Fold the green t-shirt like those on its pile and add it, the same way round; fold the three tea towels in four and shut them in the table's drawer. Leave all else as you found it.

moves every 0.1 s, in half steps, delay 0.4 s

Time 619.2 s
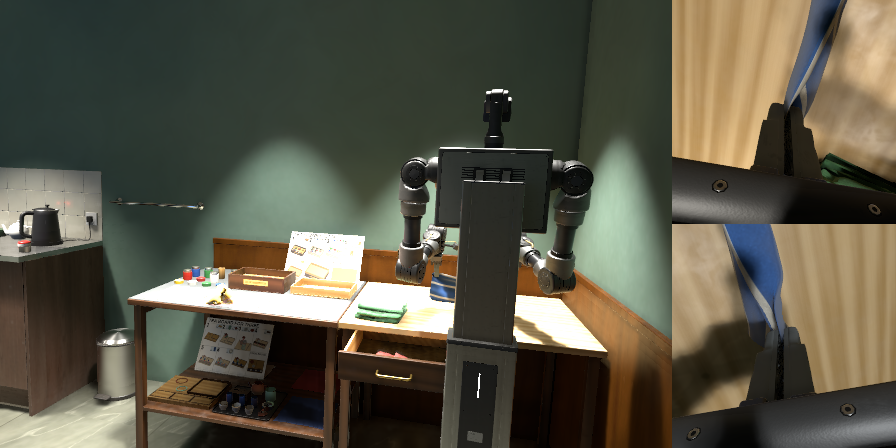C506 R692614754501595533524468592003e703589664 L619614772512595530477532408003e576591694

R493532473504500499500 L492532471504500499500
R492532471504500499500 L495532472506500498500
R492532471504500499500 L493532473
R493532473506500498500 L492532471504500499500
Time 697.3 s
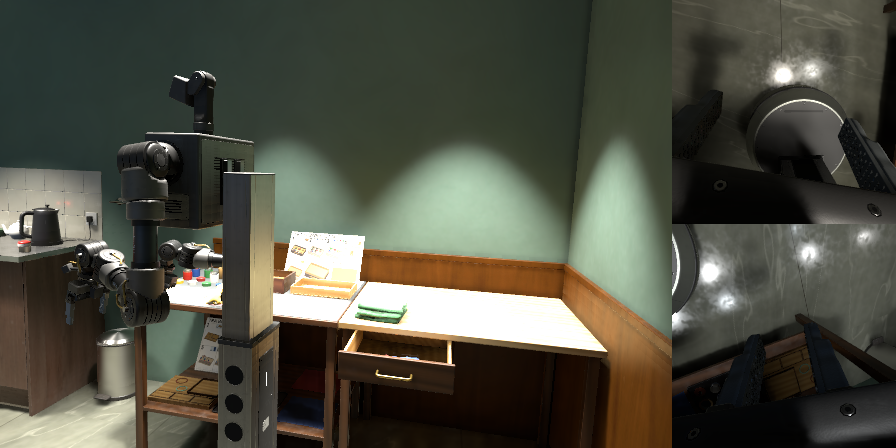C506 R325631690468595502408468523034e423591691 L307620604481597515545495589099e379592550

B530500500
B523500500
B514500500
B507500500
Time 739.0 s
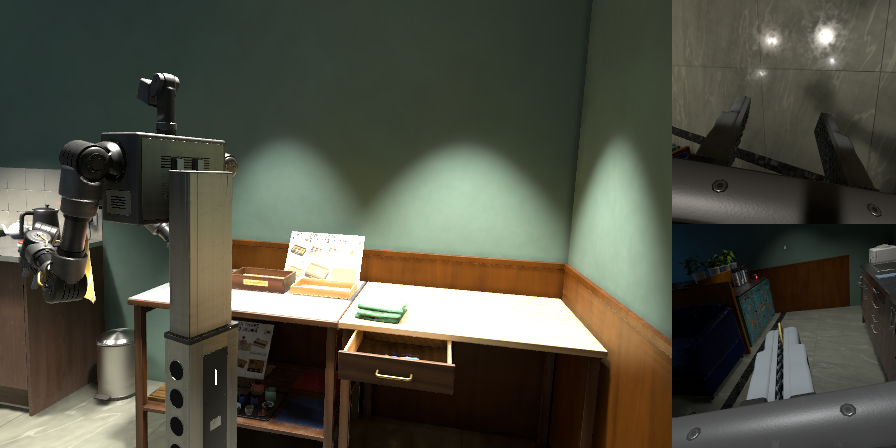C506 R248532706400497501501494600002e360587703 L231607656454584530573554458056e303590588

R501500504 B494499540
B495499533
L501500502 B496499527
B497499519
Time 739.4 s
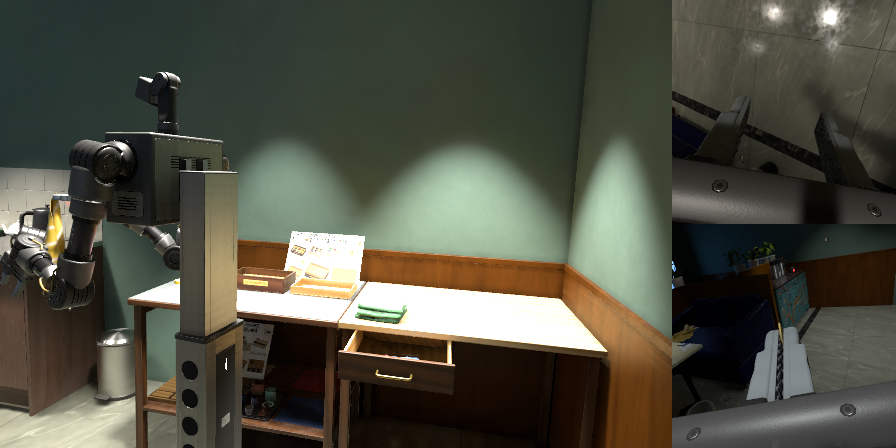C506 R240532681401497484484494599002e351587698 L232607629450584522579555472056e314590575

R501500502 B498499513
R501500504 L499500502
B498500501
B494500500
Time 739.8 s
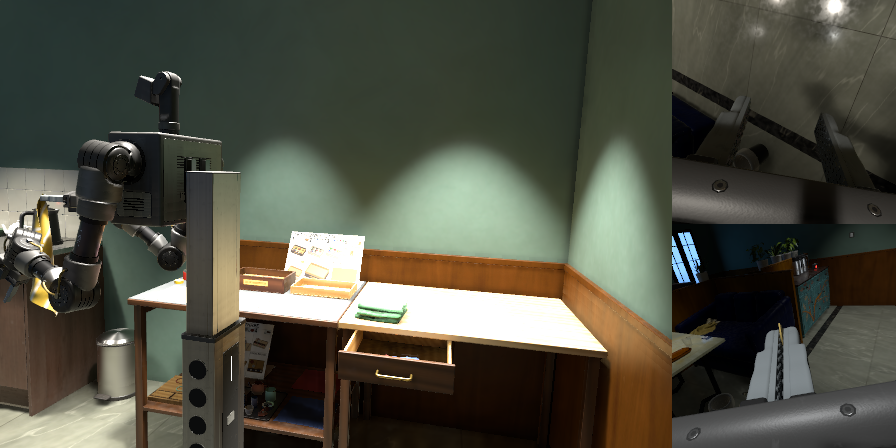C506 R237532665404497473473494596002e345587695 L235607613448584516582555481056e322590568

R502500499498502501500 B488500500
B483500499
B477500498
B473500497
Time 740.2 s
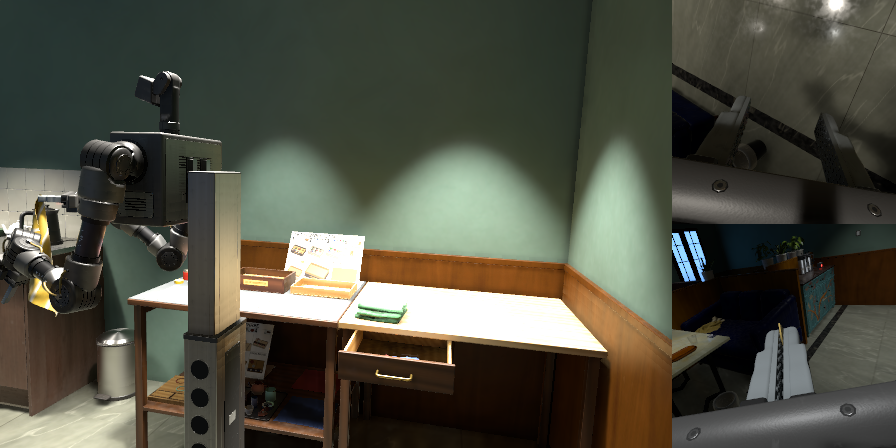C506 R237532663404497471471495596002e345587695 L236607610448584515582554482056e324589566

L502498501 B468500497
B463500497
B458500497
B455500498
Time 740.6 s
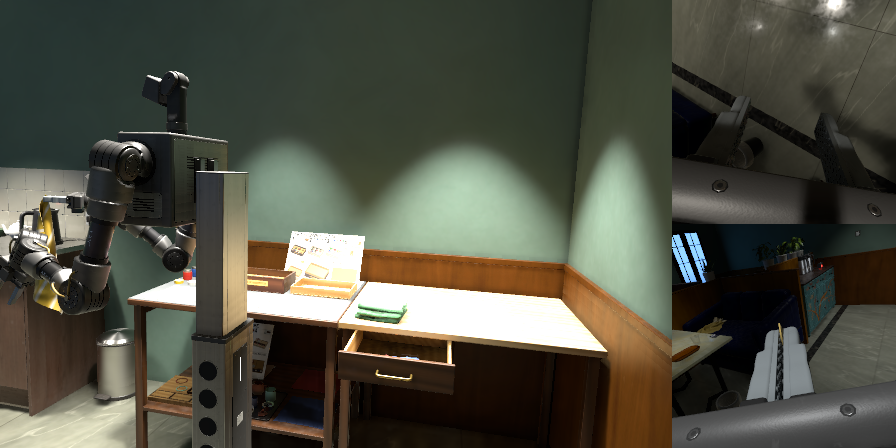C506 R245532661404497472472495596002e351587691 L244607608448584515582554482056e331589564

B449500498
B446500499
R502498499 B442500498
B439500499
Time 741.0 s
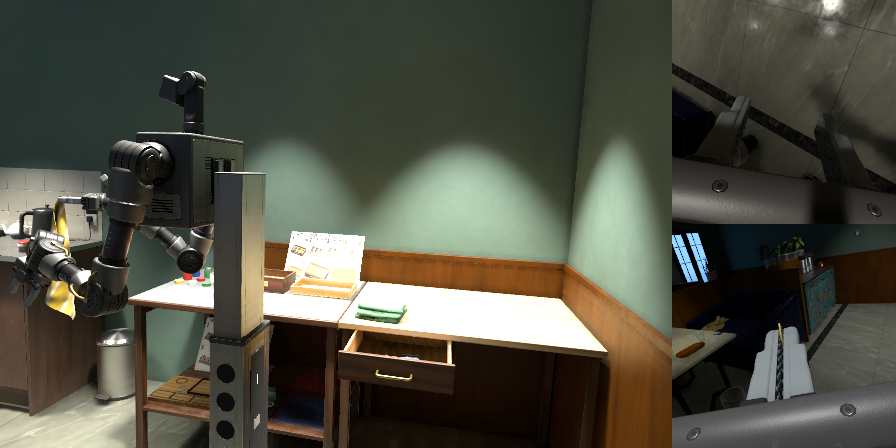C506 R261532658404497472472495596002e366587688 L259607605448584515582554482056e345589561

B436500499
B433500499
B431500498
B429500499
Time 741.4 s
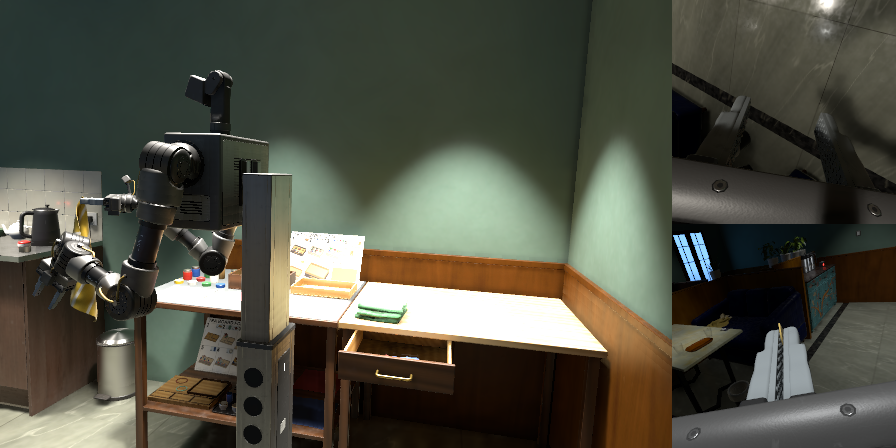C506 R283532652404497472472495596002e388587683 L282607599448584515582554482056e367589556

B427500499
B425501499
B423501499
B423500500
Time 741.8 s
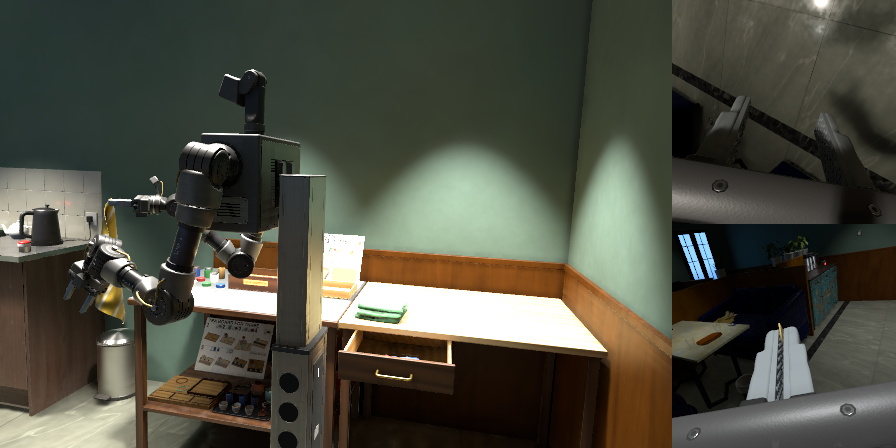C506 R312532646404497472472495596002e416587676 L310607593448584515582554482056e394589549

B424500502
B424500500
B424500500
B425500500
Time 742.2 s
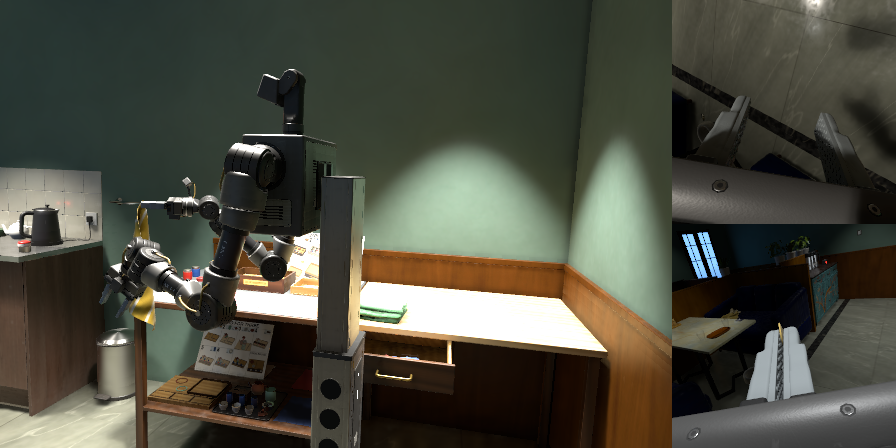C506 R343532639404497473473495596002e447587669 L341607586448584515582554482056e425589542

B425500500
B427500499
B428500500
B432500500
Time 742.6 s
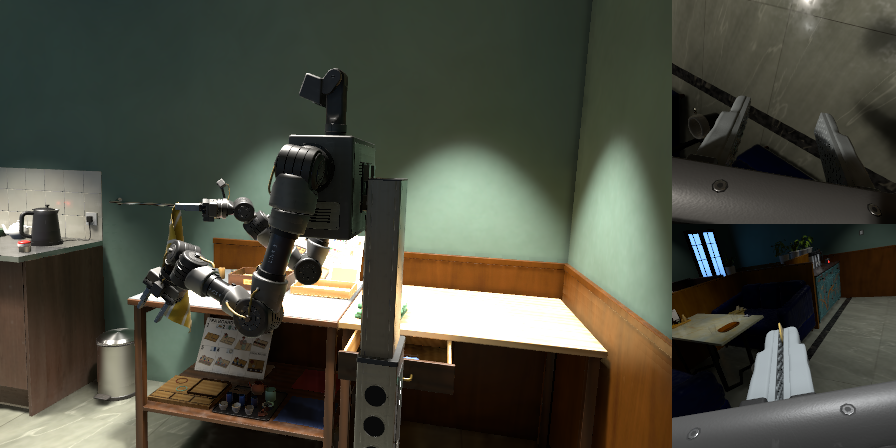C506 R374532631404497472472495596002e478587661 L372607578448584515582554482056e456589534

B433500500
B435501500
B439501500
B442500501
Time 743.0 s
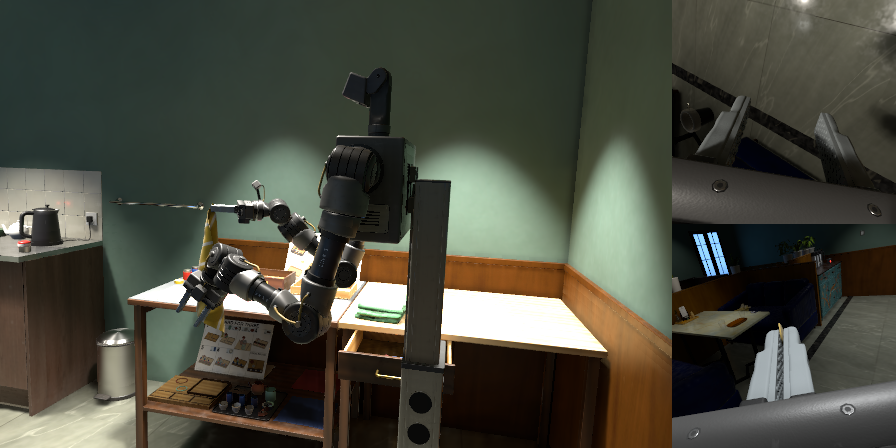C506 R405532623404496472473495596002e508587654 L403607571447584515582555482056e487589527

B446500502
B451500500
B455500500
B459500500
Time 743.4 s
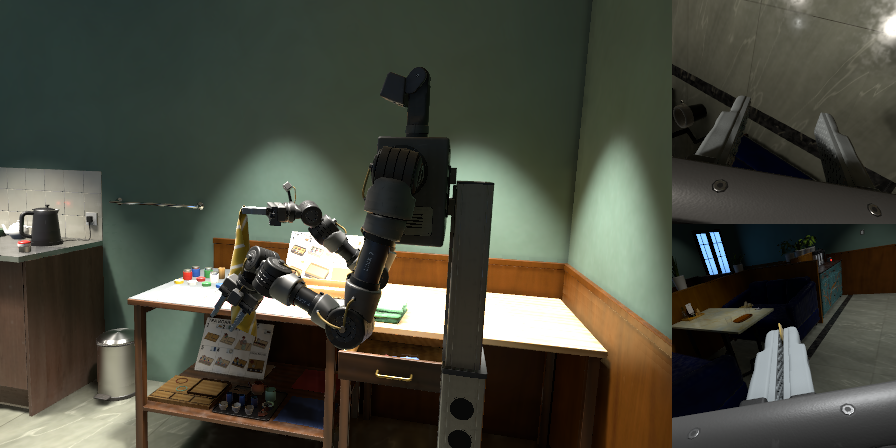C506 R431532618404496473473495596002e535587648 L429607565448584515582555481056e513589521

B463500500
B467500500
B472500500
B479500500
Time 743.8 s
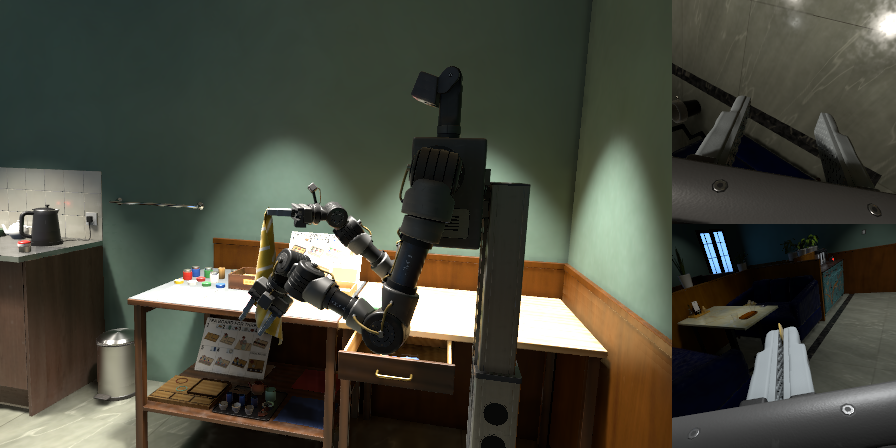C506 R451532612404497472473495596002e556587642 L449607560447584515582555482056e534589515

B483500500
B489500500
B493500500
B498500499
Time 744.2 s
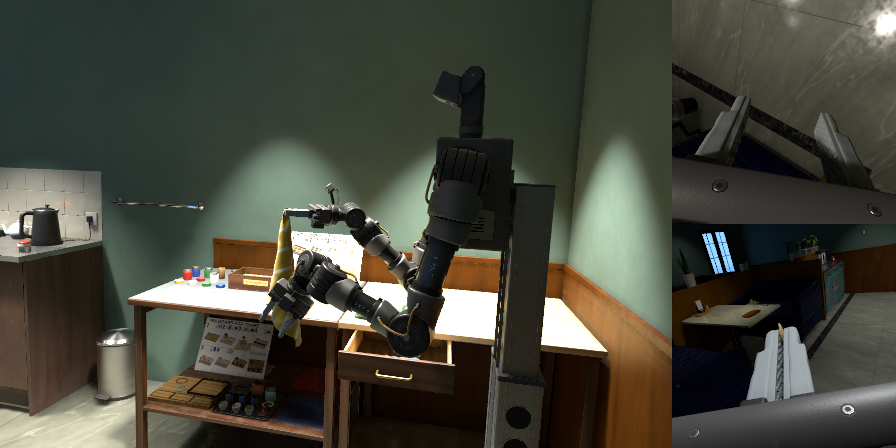C506 R464532609404496473473495596002e570587639 L462606556447584515582555482056e548589512

B499500495
B500500487
B499500478
B498500471
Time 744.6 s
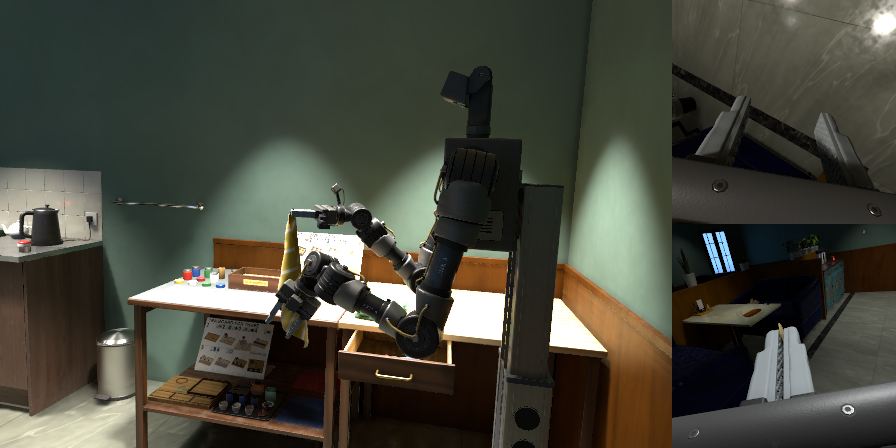C506 R468532608404497473473495596002e575587638 L466607556448584515582555482056e553589511

R503498503 L503500503 B498500463
B498500457
R501500502 B497500451
L498500501 B496501444
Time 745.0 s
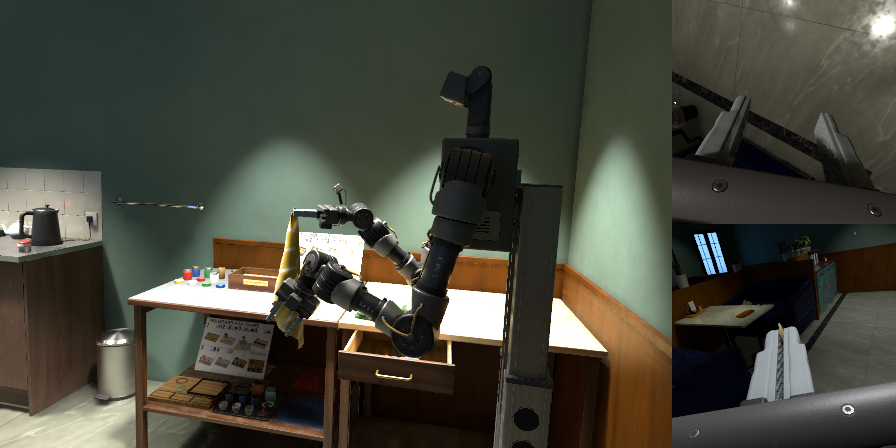C506 R469532615403497477477495597002e578587639 L465607562448584518581554478056e552589513

R502500501 B496501438
L502498501 B496501433
B496501430
B495501425
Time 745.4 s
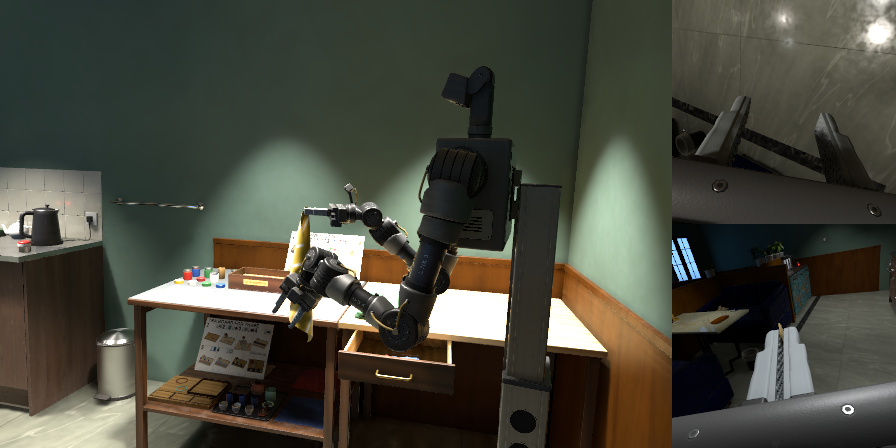C506 R478532633401497490490495599002e587587642 L467607581451584524577554467056e546589520

R500500500 L500500500 B495501422
B495501418
R502498501 B495501416
B495501414
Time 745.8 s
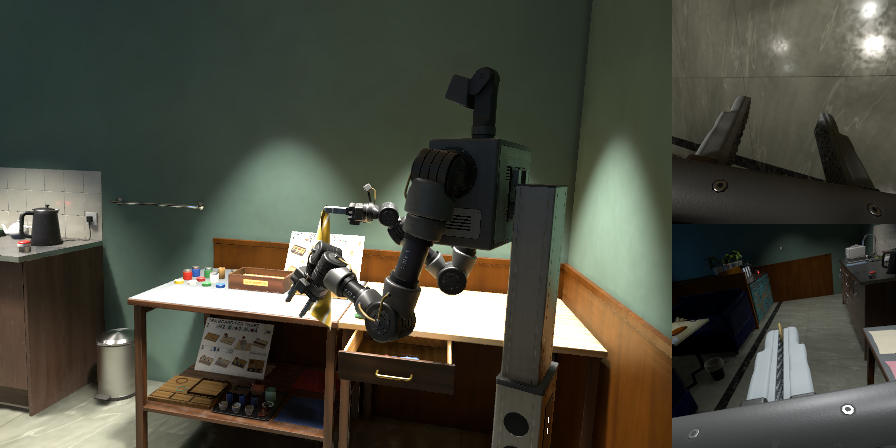C506 R495532657401497510510495599002e604587645 L474607609457584534569554452056e539589532

B495501416
B495501415
B495501414
B495501415
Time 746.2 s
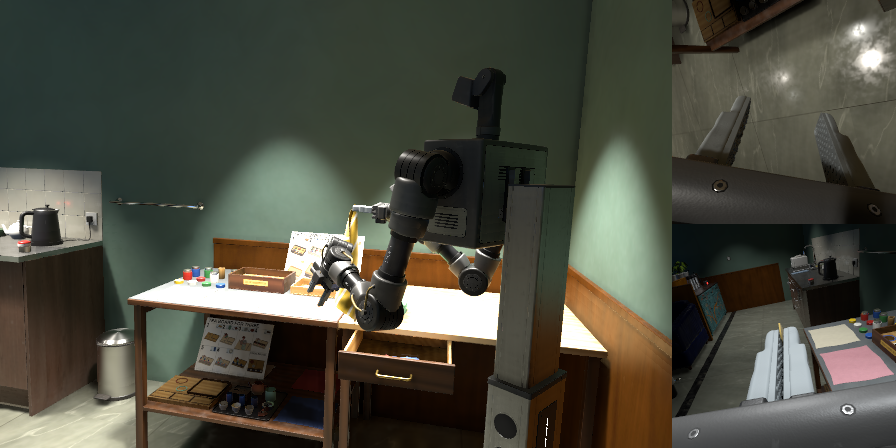C506 R522532682406497534534495594002e624587643 L489607640467584543555554437056e533589550

B495501419
B495501421
B496501425
B496501428
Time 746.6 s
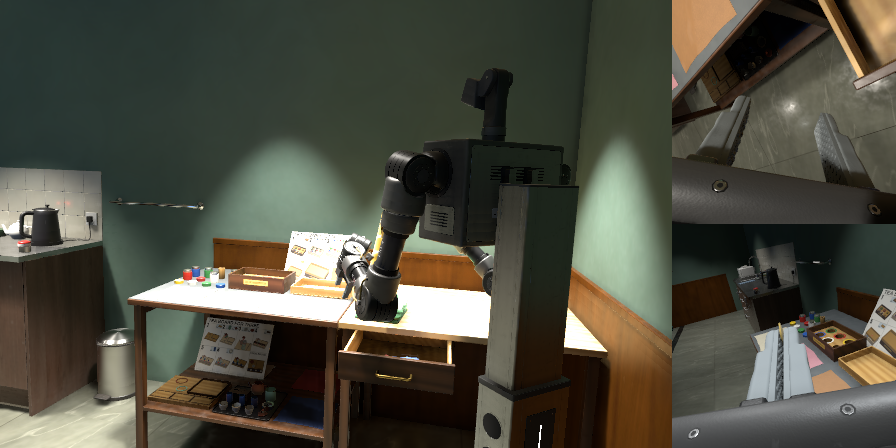C506 R554532699417497556556495582003e644587637 L512607667478584550538554425056e533589568

R498500499 B496501433
B496501439
B497501443
B498501450
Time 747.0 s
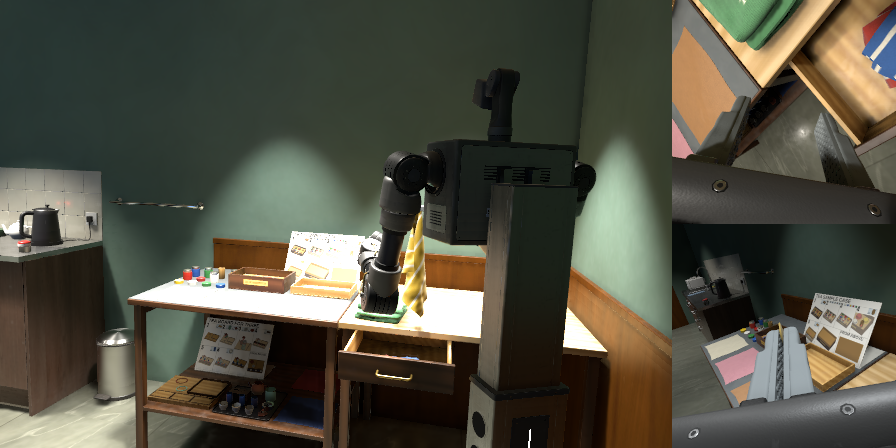C506 R588532708433497574574495567003e660587626 L539607686490584554520554418056e536589585

L498500501 B498501457
R498500501 B498501463
L498500499 B498501470
B499501478
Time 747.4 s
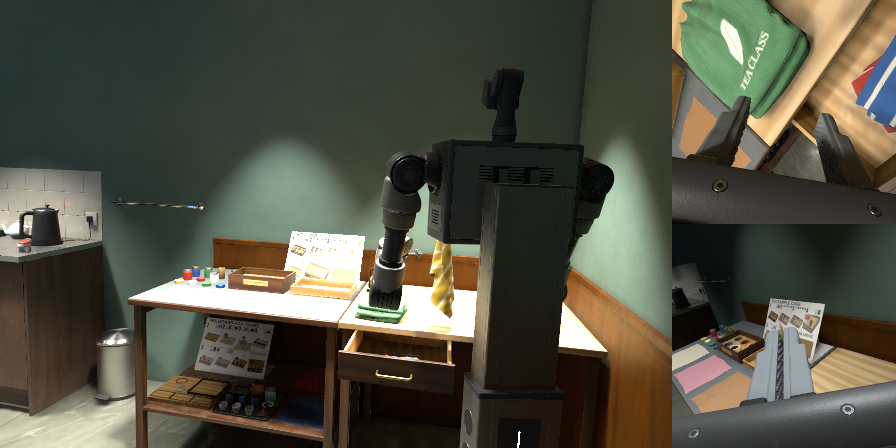C506 R614532709447497585585495553003e671587615 L562607696500584555505554416056e542589598

R498500499 B500501486
R496500501 L498500501 B500501493
B506501495
B518501490
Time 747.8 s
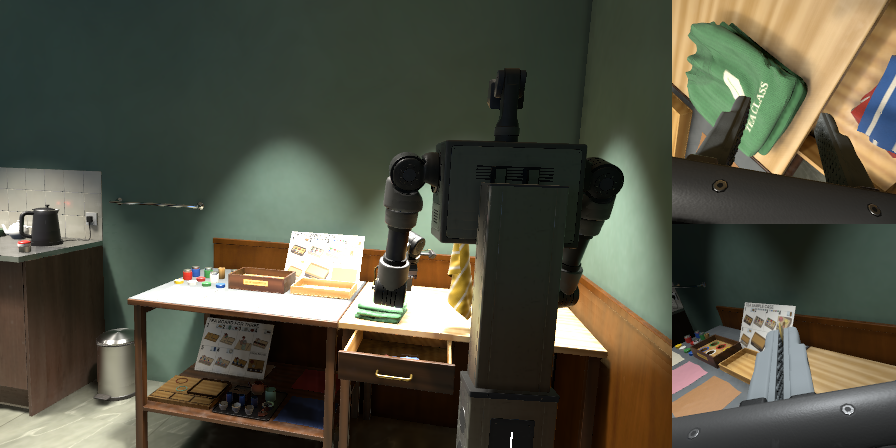C506 R628532707456497590590495544003e676587607 L576607700505584554496554416056e547589605

B533500479
R503506512 B546499467
L505506513 B555498462
B561497460
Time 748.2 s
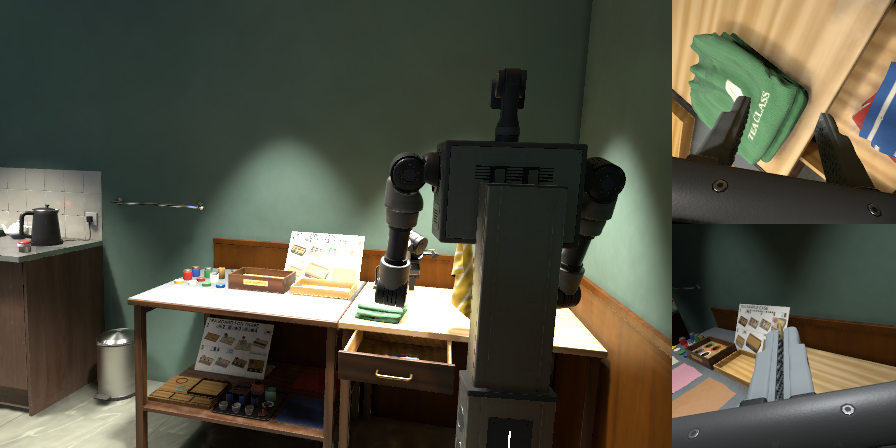C506 R630532708457496590590495543003e677587606 L578606701506584554495555416056e548589607

B561497460
R501498496 B556497464
B548498470
B537498477
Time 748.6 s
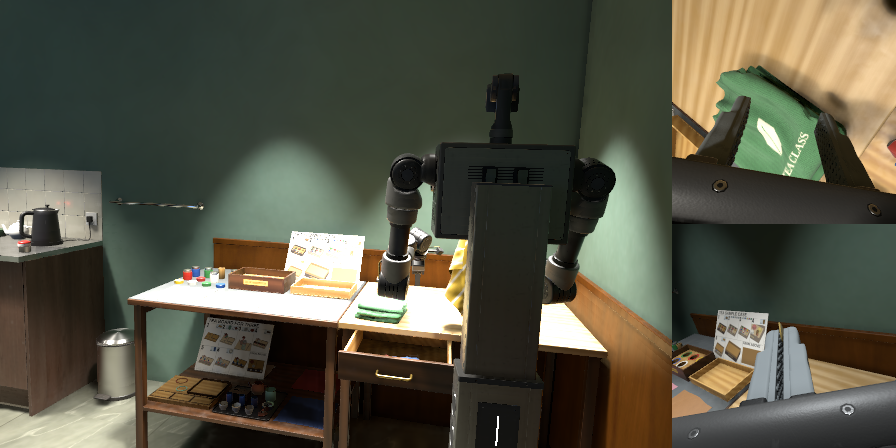C506 R643532727464497593593495536003e681587620 L590607724510584554489555417056e552589629

B523498485
R496496493
hold
L496494491
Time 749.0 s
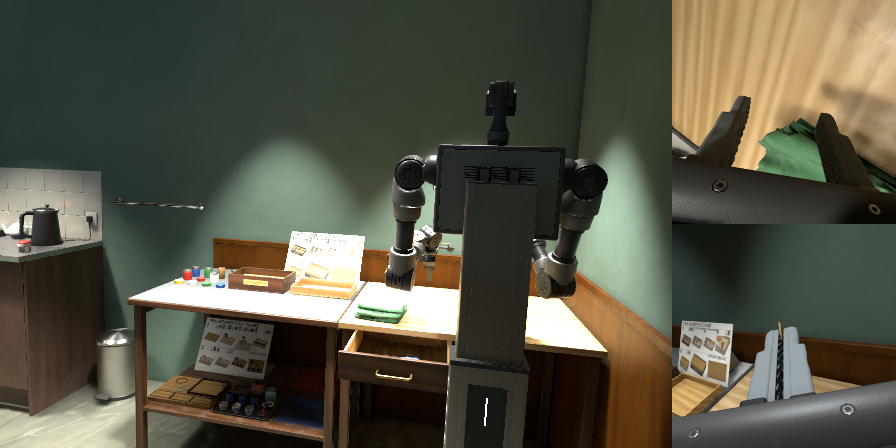C506 R660532747472497596596495528003e689587637 L607607749515584552482554418056e562589658

hold
hold
hold
hold
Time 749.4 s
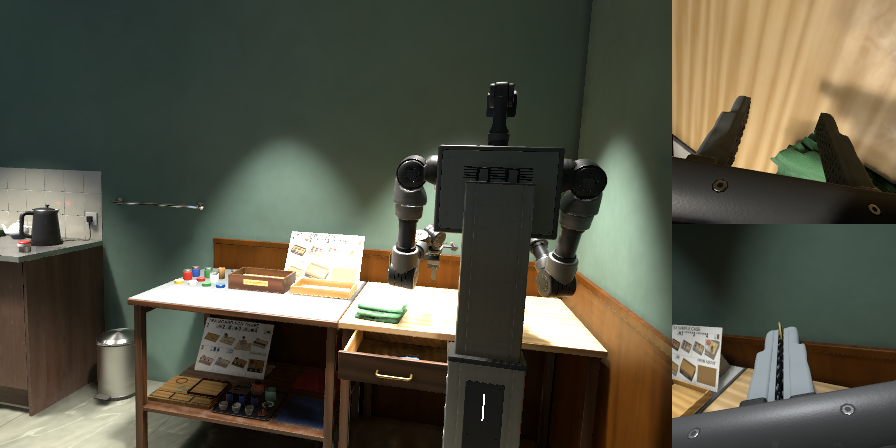C506 R664532749474496597597495526003e692587641 L612607752516584552480554419056e565589665

hold
hold
hold
B500500500
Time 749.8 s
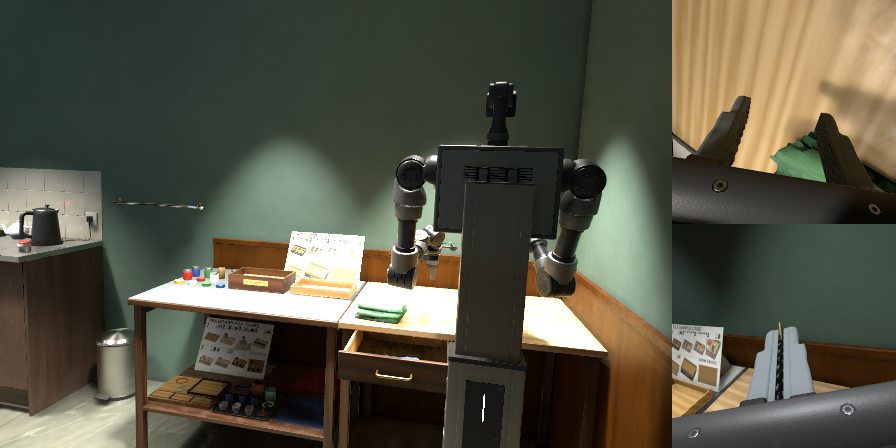C506 R664532750474497597597495526003e691587641 L611607752516584552480554418056e565590665

hold
hold
hold
hold
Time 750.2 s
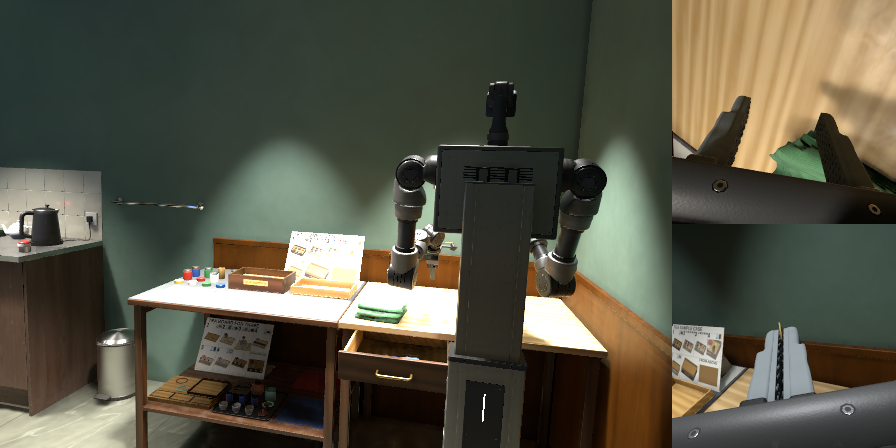C506 R663532749474497596596495526003e691587641 L611607752516584552480555419056e565589665

hold
hold
hold
hold
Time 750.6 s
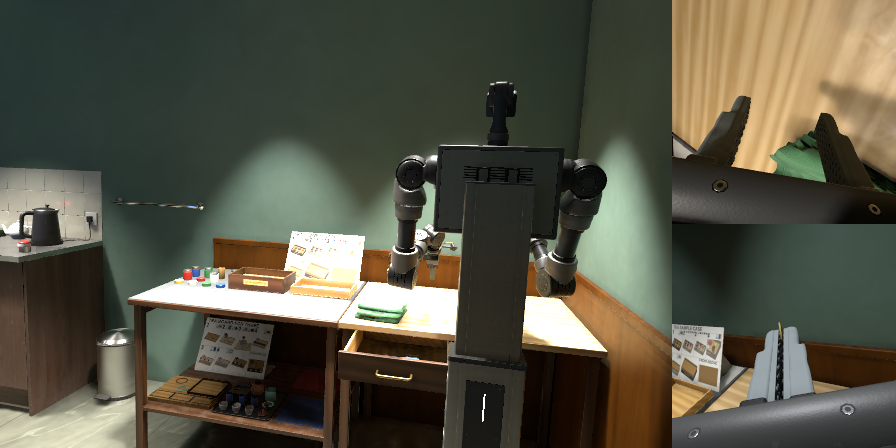C506 R663532749474497596596495526003e691587641 L611607752516584552480554419056e565589665

hold
hold
hold
hold
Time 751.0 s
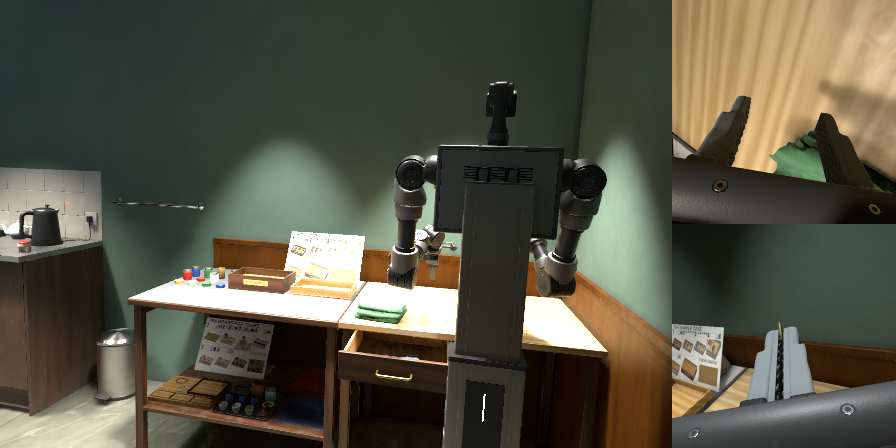C506 R664532749474497596596495526003e691587641 L611607752516584552480554418056e565589665

hold
hold
hold
hold
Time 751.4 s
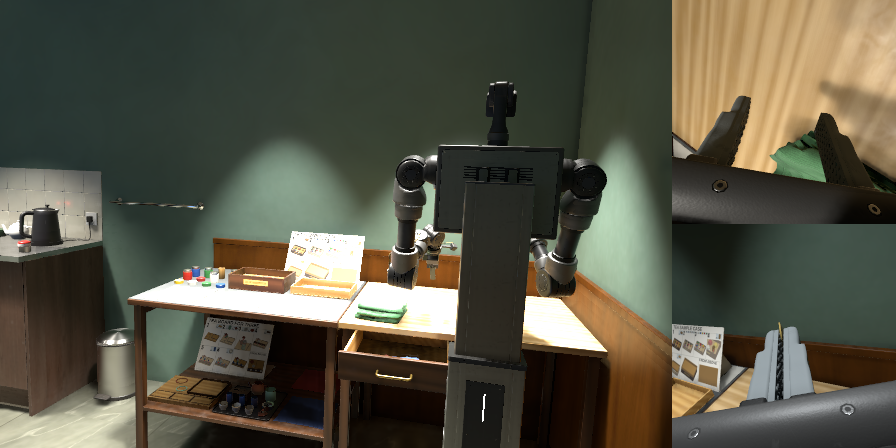C506 R663532749474497596596495526003e691587641 L611607752516584552480554418056e565589665

hold
hold
hold
hold
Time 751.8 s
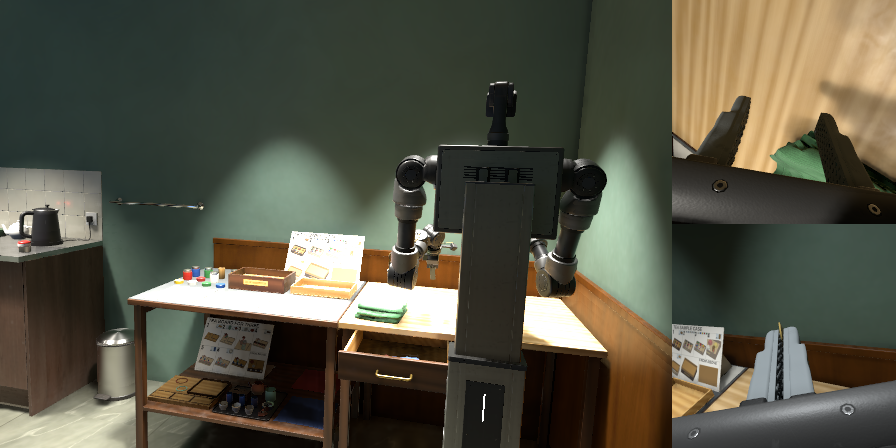C506 R663532749474497596596495526003e691587641 L611607752516584552480554418056e565589665

hold
hold
hold
hold
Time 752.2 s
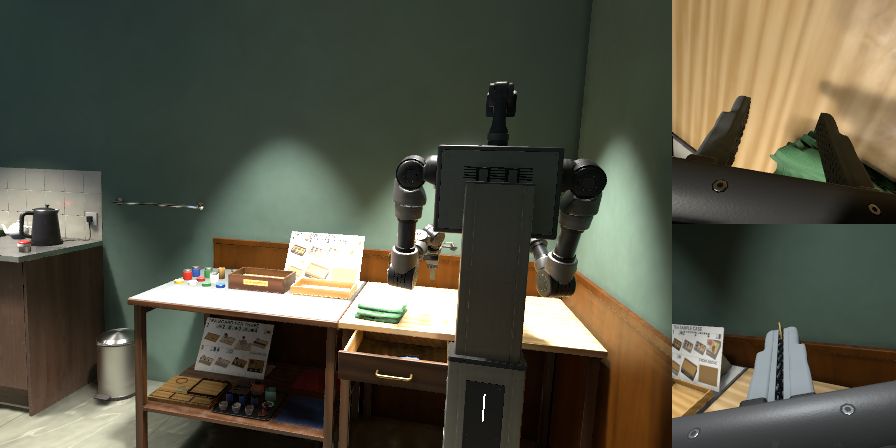C506 R664532749474497596596495526003e691587641 L611607752516584552480554418056e565589665

hold
hold
hold
hold
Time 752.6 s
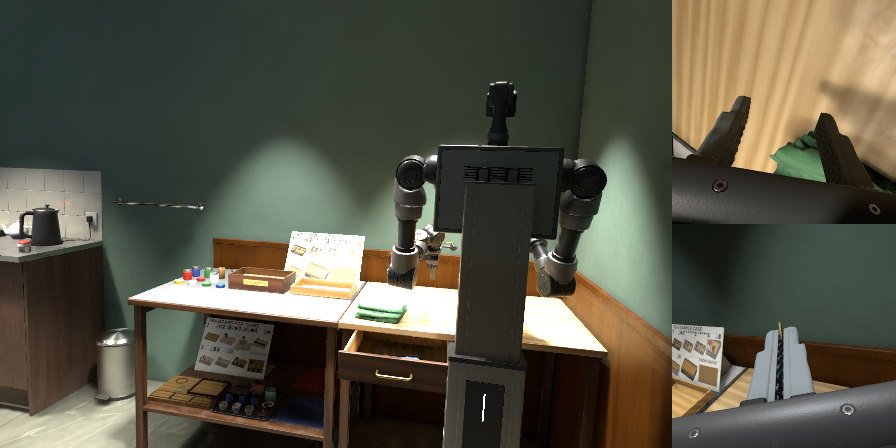C506 R663532749474497596596495526003e691587641 L611607752516584552480554418056e565589665

hold
hold
hold
hold
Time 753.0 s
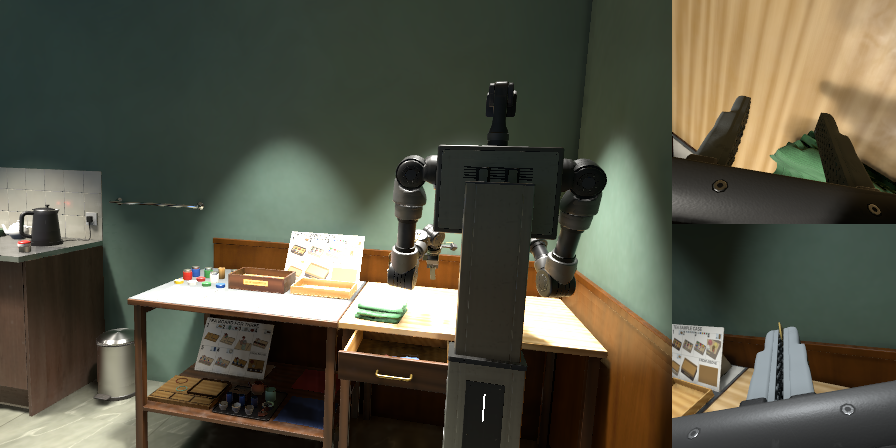C506 R663532749474497596596495526003e691587641 L611607752516584552480554418056e565589665

hold
hold
hold
hold
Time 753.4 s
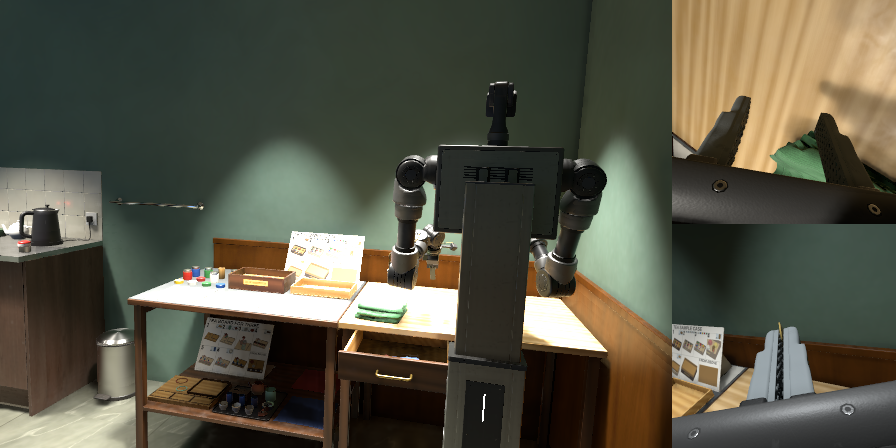C506 R663532749474497596596495526003e691587641 L611607752516584552480554418056e565589665

hold
hold
hold
hold
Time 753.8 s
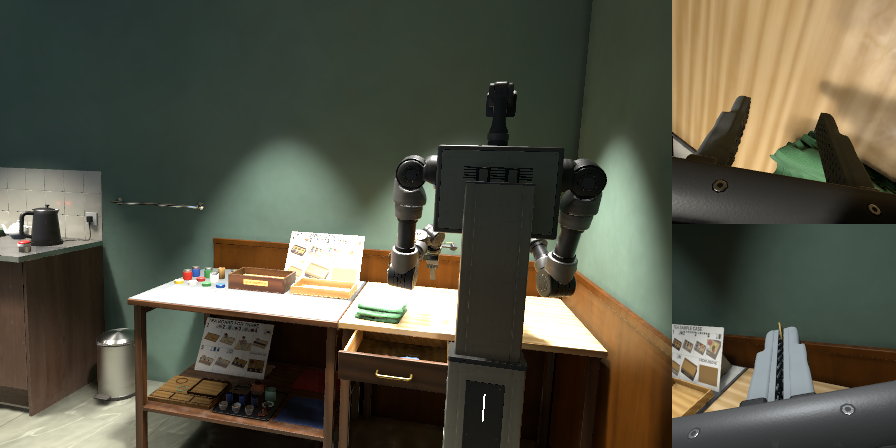C506 R663532749474497596596495526003e691587641 L611607752516584552480554418056e565589665

hold
hold
hold
hold
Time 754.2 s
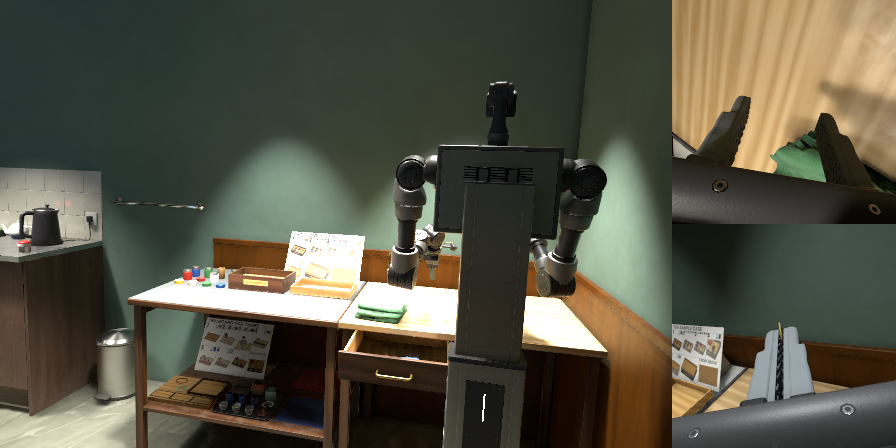C506 R663532749474497596596495526003e691587641 L611607752516584552480554418056e565589665

hold
hold
hold
hold
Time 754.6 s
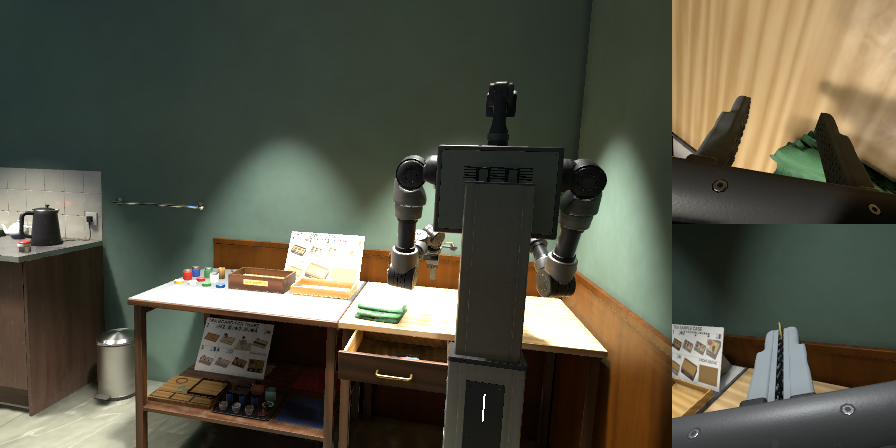C506 R663532749474497596596495526003e691587641 L611607752516584552480554418056e565589665

hold
hold
hold
hold
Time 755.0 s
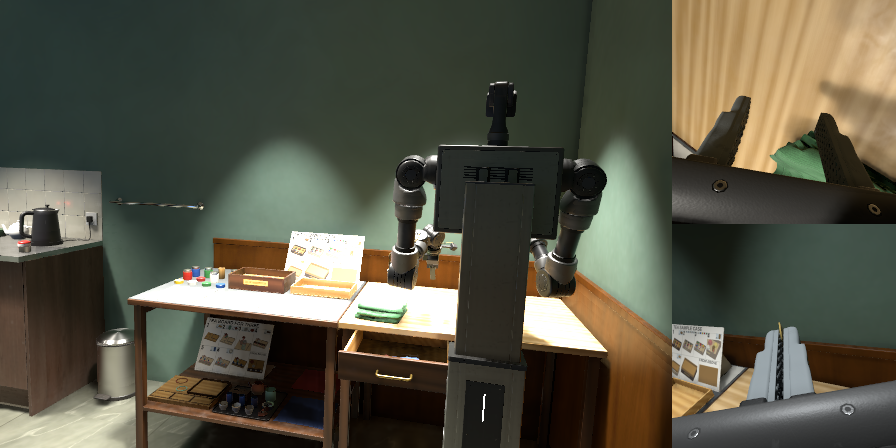C506 R663532749474497596596495526003e691587641 L611607752516584552480554418056e565589665

hold
hold
hold
hold
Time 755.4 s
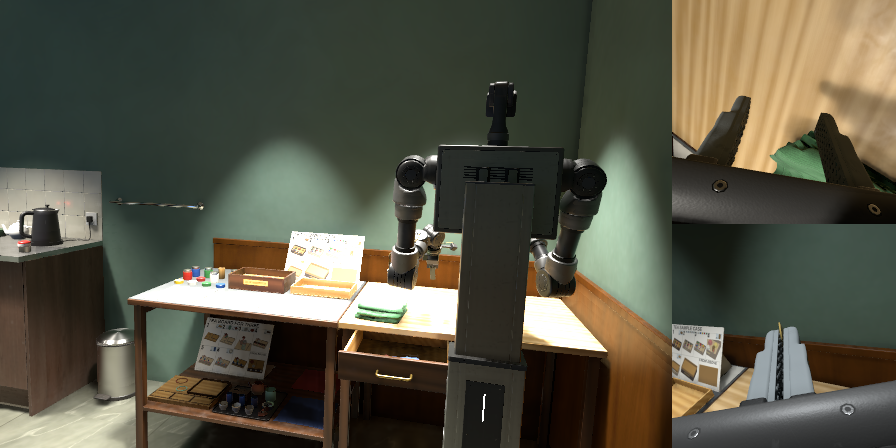C506 R663532749474497596596495526003e691587641 L611607752516584552480554418056e565589665

hold
hold
hold
hold
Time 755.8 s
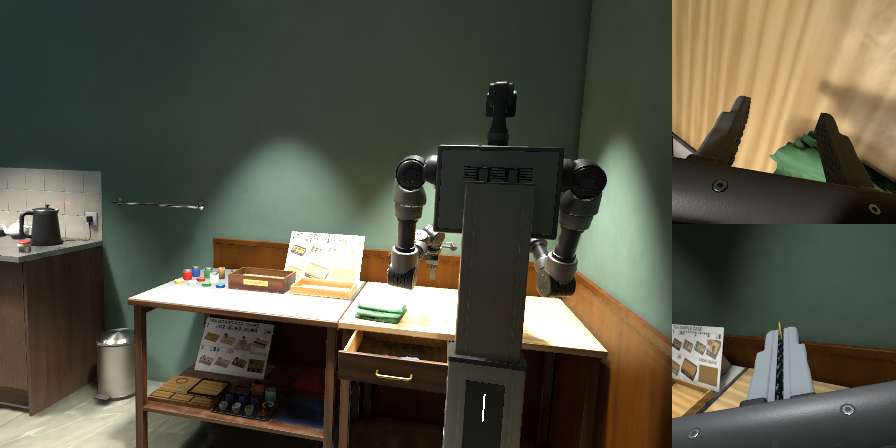C506 R663532749474497596596495526003e691587641 L611607752516584552480554418056e565589665

hold
hold
hold
hold
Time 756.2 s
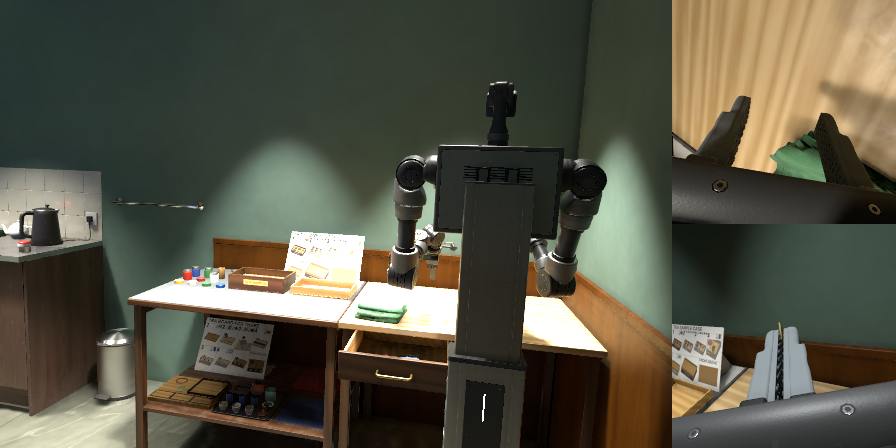C506 R663532749474497596596495526003e691587641 L611607752516584552480554418056e565589665

R502500499496500507500
R504502499491502515500
R508504498488504524500
R508506498483504529500
R508506498481504532500
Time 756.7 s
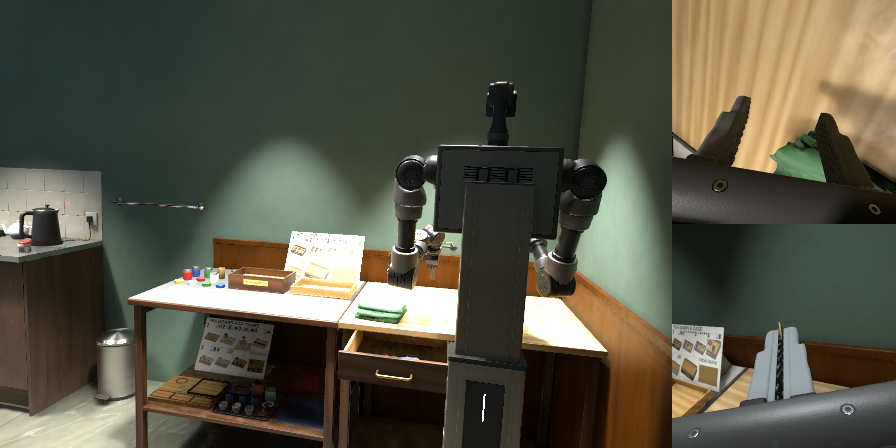C506 R663532749474497596596495526003e691587641 L611607752516584552480554418056e565589665

R510506497482506534500
R510506497482506534500
R510506497483506531500
R510506497483506531500
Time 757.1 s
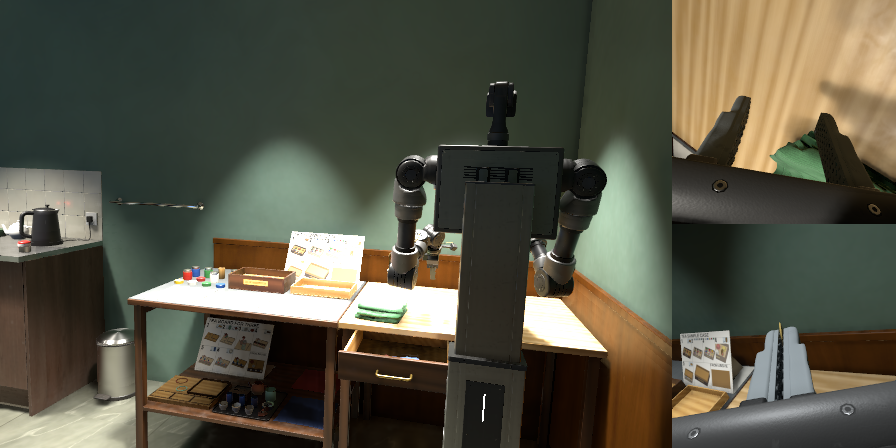C506 R665533749476501597596512524003e689587641 L611607752516584552480554418056e565589665

R510506497484508533500
R508506498484508533500
R508506498484508533500
R508506498484508533500e505496511
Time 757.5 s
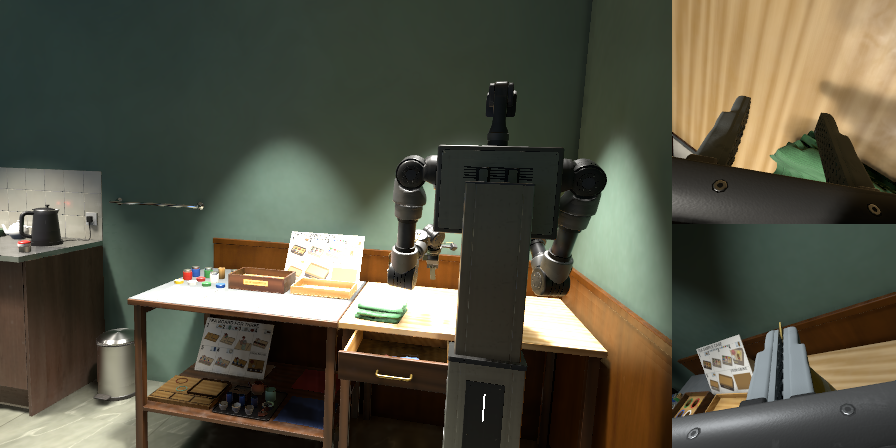C506 R667534748479508597591537517003e687586642 L611607752516584552480554418056e565589665

R510506497484510533500e518496512
R510506497483510531500
R510506497483510531500
R507506496486512533500e498496507
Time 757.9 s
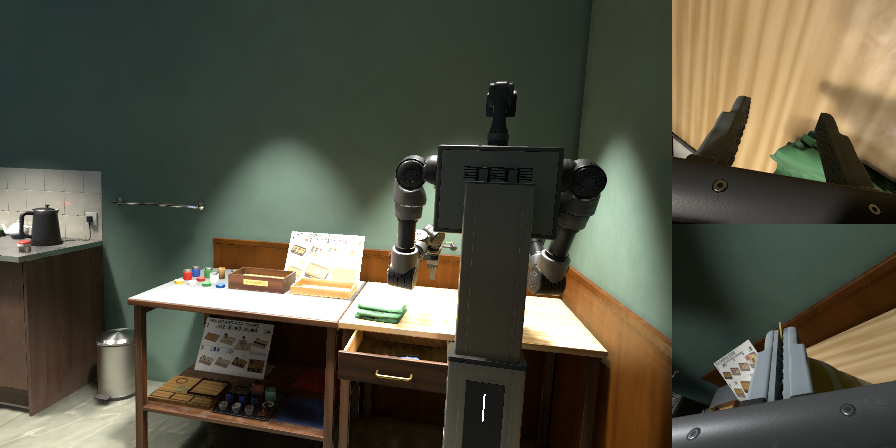C506 R668536748481514597580559507003e684586643 L611607752516584552480554418056e565589665

R507506496486512533500e506496507
R510506497485512531500e498496507
R512506499486514533500e494496510
R510506497486514533500e503496510
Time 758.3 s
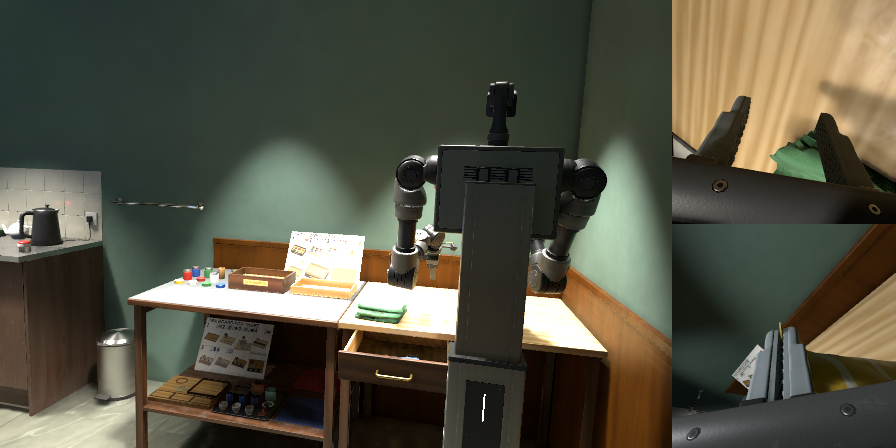C506 R670537748484522596564576494003e685585646 L611607752516584552480554418056e565590665

R510506497486514533500e535496516
R510506497485514531500e565490520
R510506497485516531500e573488524
R510506497488516532500e562484523
